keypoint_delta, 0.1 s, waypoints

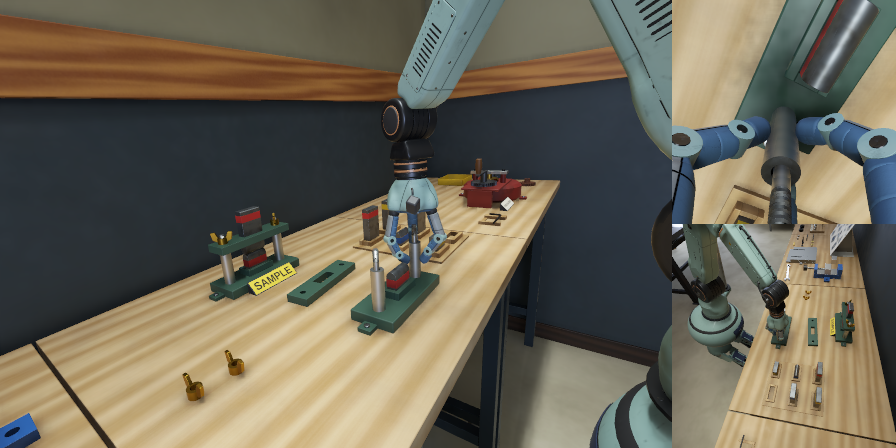R 130 248 593, 1 100 -6, -76 5 65, 20, tips 0 -19 144, 16 9 145, -15 8 144. Base. Camera 1160, -2 28 96, 100 9 0

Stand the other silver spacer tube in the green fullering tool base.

R500500500496500503503499497t500501500i500500500m501499500 B500500500
